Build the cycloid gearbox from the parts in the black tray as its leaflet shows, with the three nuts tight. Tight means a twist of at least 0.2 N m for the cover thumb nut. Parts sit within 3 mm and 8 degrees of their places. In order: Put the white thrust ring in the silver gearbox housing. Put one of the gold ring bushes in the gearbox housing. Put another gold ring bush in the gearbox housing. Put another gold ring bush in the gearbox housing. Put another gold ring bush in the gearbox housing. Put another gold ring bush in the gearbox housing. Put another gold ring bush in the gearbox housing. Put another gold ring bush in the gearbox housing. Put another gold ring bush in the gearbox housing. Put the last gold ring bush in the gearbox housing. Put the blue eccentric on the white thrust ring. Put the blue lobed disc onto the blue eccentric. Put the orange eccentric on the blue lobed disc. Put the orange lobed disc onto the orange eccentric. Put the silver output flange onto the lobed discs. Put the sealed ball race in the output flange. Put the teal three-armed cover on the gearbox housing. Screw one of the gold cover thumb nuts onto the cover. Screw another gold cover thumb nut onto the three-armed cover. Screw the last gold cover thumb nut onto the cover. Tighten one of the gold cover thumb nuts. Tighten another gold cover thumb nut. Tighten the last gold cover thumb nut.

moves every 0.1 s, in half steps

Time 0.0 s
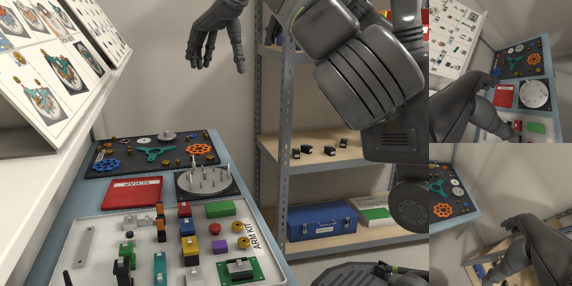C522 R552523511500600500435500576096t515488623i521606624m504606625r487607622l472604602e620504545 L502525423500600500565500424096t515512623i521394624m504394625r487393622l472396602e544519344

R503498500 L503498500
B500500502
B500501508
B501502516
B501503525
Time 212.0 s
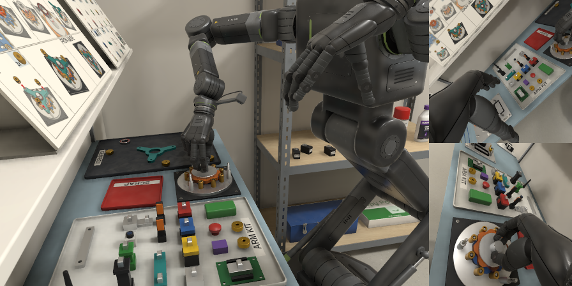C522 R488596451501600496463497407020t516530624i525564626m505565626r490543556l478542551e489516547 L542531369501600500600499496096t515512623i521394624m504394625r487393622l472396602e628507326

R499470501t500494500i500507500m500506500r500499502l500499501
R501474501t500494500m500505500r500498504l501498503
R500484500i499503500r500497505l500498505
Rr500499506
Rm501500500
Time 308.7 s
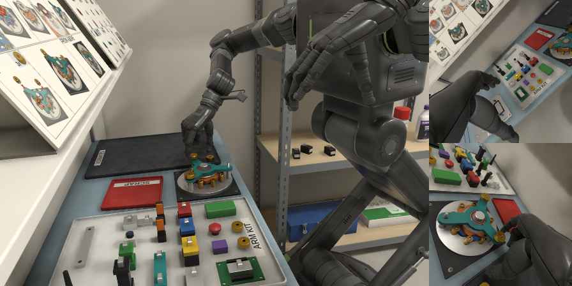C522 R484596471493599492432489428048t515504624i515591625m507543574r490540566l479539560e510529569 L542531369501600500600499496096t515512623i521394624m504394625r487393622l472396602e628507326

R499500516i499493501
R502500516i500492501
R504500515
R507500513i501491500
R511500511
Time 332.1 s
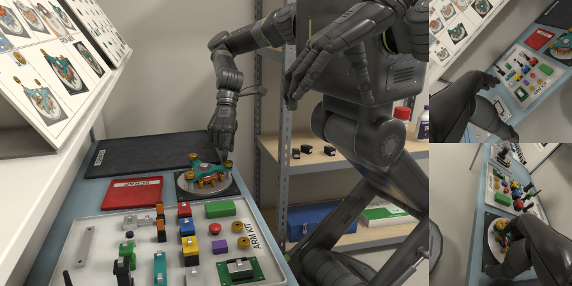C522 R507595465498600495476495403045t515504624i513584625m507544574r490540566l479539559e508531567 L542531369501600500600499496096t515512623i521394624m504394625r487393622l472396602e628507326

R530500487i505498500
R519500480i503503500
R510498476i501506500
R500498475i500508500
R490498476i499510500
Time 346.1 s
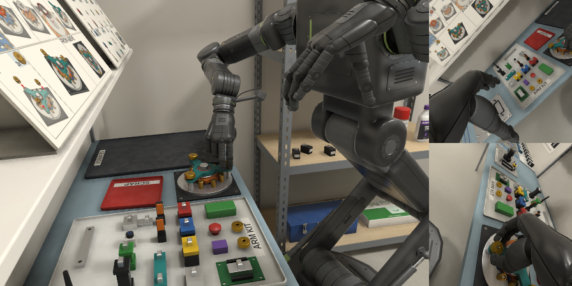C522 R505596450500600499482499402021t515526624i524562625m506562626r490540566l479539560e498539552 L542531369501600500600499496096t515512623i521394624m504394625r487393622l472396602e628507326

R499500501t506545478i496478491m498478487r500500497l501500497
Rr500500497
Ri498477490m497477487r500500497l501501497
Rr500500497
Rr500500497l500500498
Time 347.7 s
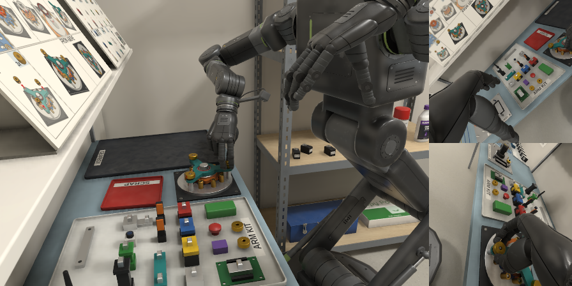C522 R506596450501600498473499404017t508529623i524558624m505563626r490542556l478542551e499541552 L542531369501600500600499496096t515512623i521394624m504394625r487393622l472396602e628507326

R489496503506504503500t507515496i499494498m500491496r500501500
Rt495499500i500501500m501500500r500499500
R486496503501498501500t492498499m500501500r500499500
R489498503501474501500t493498499i499502500m500502500
R493500504501448501500t497499499i499501499m500503499
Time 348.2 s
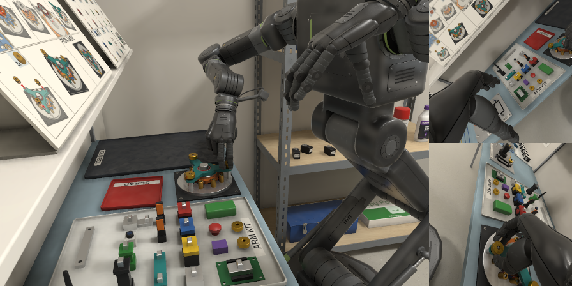C522 R505596450500600501479501402022t508526623i524562625m505565626r490542556l478542551e498540552 L542531369501600500600499496096t515512623i521394624m504394625r487393622l472396602e628507326

R497500503500428500500t500496500i499503500m500505500r500500501l500500501e474452492
R497500503500420500500t504493501i500509500m501508500r500499502l500498504
R496498501499420499500t505495501i500510500m501506500r500499505l500499503
R497498500499426499500t505497501m501503499l501498504
R499496499499450499500t503500500i500502500l501498503
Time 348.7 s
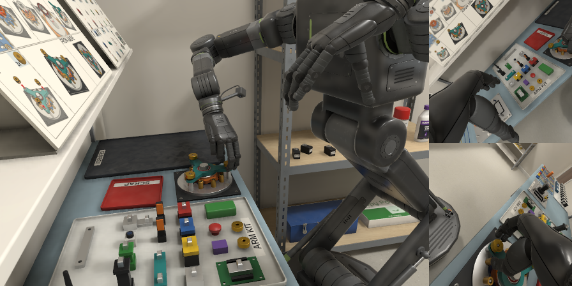C522 R504596451499600501542501409038t513520624i524574625m506573626r491540561l478540555e492531547 L542531369501600500600499496096t515512623i521394624m504394625r487393622l472396602e628507326

Ri500499500r499501504l501499503
Rt501501500
Rt501500500r500500502l500500502
Rr500500502
Rl500500501
Rr500499501
R500500500500498500500
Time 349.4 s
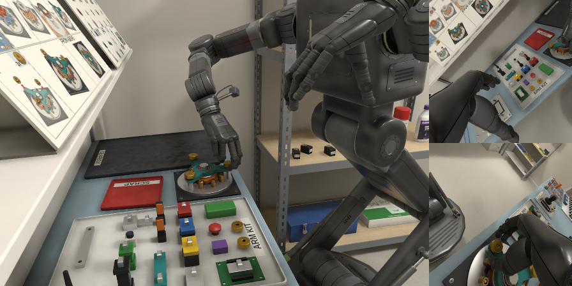C522 R504595451500600500550500413037t515521624i524573625m506573625r490541566l479539559e491531545 L542531369501600500600499496096t515512623i521394624m504394625r487393622l472396602e628507326

R503500500
R503500500
R503500500
hold
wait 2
Rt500504500i500496500m500496500
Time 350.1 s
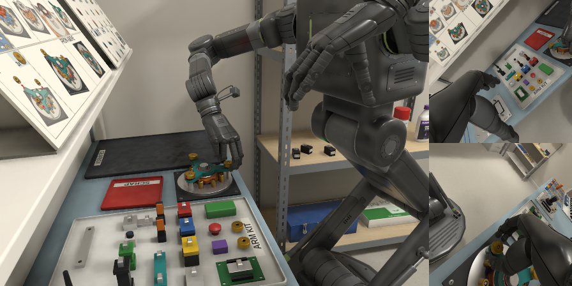C522 R505596450500600500551500414037t515521624i524573625m506573625r490540566l479539559e491532545 L542531369501600500600499496096t515512623i521394624m504394625r487393622l472396602e628507326

Rm500495500
Rt500504500i500496500m500495500
Rt500504500i500496500m500495500
Ri500496500m500495500
Rt500503500i500496500m500495500
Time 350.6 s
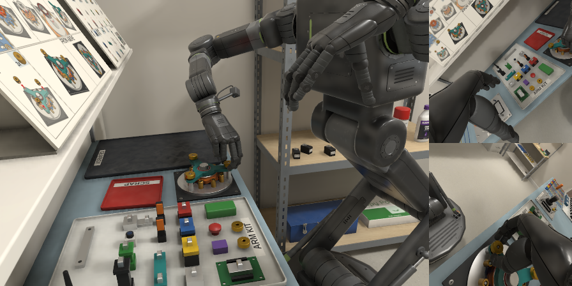C522 R505596450500600500551501414026t515526624i524567625m506566625r490540566l479539559e491532545 L542531369501600500600499496096t515512623i521394624m504394625r487393622l472396602e628507326

Rt500499500i500496500m500495500
Ri500496500m500495500
Rt500504499i500499499m500498499
Rt502519495i498492497m500492496r500501498l500501499
Rt503532489i497486495m499486493r500500497l501500497
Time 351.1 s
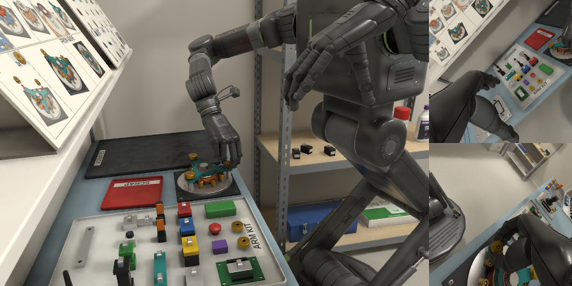C522 R505596450500600500551501414020t515527624i524563625m506561625r490540565l478539559e491532545 L542531369501600500600499496096t515512623i521394624m504394625r487393622l472396602e628507326

Rt504536485i497483494m499483491r500500497l501501497
Rr500500497
R500498500500502500500t505535485i498481493m500484492r500500497l501501498
R501498501500514500500i498480493r500500497l500500498
R503498500500528500500r500500497l500500498e504494513
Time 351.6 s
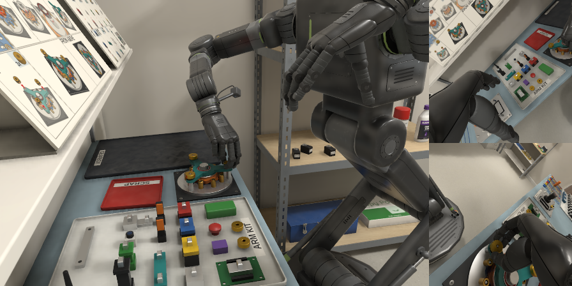C522 R505596450500600500545501411016t515530624i525563625m505558624r490540560l479540554e491532546 L542531369501600500600499496096t515512623i521394624m504394625r487393622l472396602e628507326

R504498501500538500500
R501498501500540500500t505535484m501487493r500501497l500501498
R501498501500542500500
R501498501500542500500
R501498501500542500500t510534485m499484493r500501499l500501499
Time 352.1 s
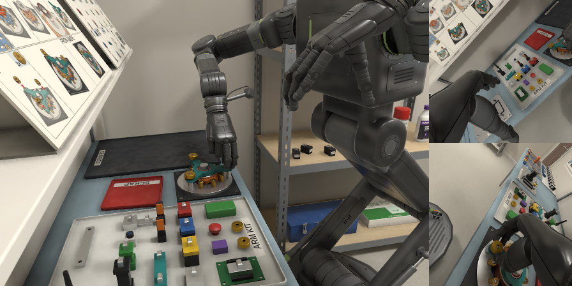C522 R505596450500600501512501401015t509530623i526561625m507560624r490541557l478541552e493532550 L542531369501600500600499496096t515512623i521394624m504394625r487393622l472396602e628508326

R501498501500542500500
R501498501500530500500t513534485m497483492r499501499l500501499
hold
Rt516534484r500501499
Rt517534484i495482492m501487493
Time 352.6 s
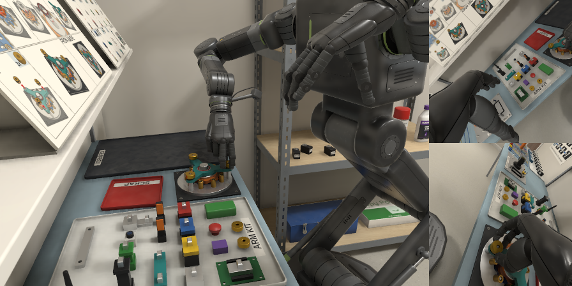C522 R505596451500600501496501400012t508532623i526561625m503557624r490542556l478542551e495535551 L542531369501600500600499496096t515512623i521394624m504394625r487393622l472396602e628508326

hold
Rt511521493i496488496m501493497
R504498499t501504499i499497499m499498499
Rt499499500i500500499m499500500
Rt499499500i500501500m499501500
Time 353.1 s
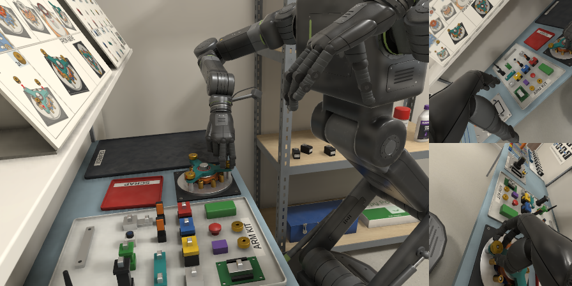C522 R505596450500600501496501400016t507529623i526563625m503558624r490543555l478542551e495535551 L542531369501600500600499496096t515512623i521394624m504394625r487393622l472396602e628508326

Rt500499499i500502500m500502499
Rt501499499i500502500m500502499
Rt503494500i500507500m500509500r500498502l500499502
Rt507491501i499508500m501515501r500498506l500499503
Rt508492501i498507500m503512501r500500505l501498506
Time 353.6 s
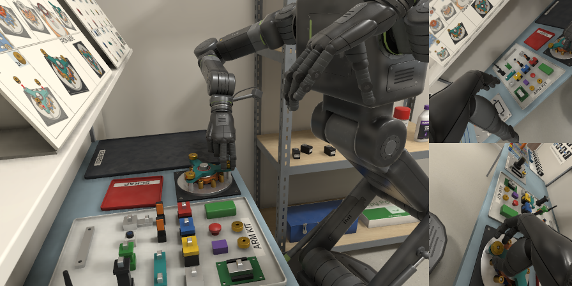C522 R505596450500600501496501400031t510523623i526570625m503568624r490541558l478541553e495535551 L542531369501600500600499496096t515512623i521394624m504394625r487393622l472396602e628508326

Rt504497501m503505501r500499503l500499503
Rt501501501r500500502l501498503
Rr500500502l501499503
R499500501500488500500t500501500r500500502
R500500503500458500500r500500502
